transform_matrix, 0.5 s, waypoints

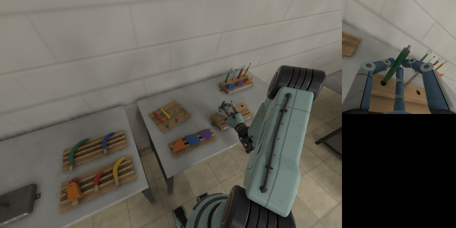R 422 -336 126, 100 -9 -3, -9 -100 2, 16, tips 0 -19 146, 12 9 144, -11 9 145. Base. Camera 43 179 720, 59 -26 -76, -40 -91 0
matrix: 0.034 -0.086 0.996 0.422 0.012 -0.996 -0.087 -0.336 0.999 0.015 -0.033 0.126; gripper: 0.016; thumb: 0.000 -0.019 0.146; index: 0.012 0.009 0.144; middle: -0.011 0.009 0.145
base: 0.000 0.000 0.000

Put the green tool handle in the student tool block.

matrix: 0.035 -0.086 0.996 0.421 0.013 -0.996 -0.086 -0.335 0.999 0.016 -0.033 0.117; gripper: 0.001; thumb: 0.000 -0.014 0.144; index: 0.010 0.006 0.144; middle: -0.009 0.006 0.143
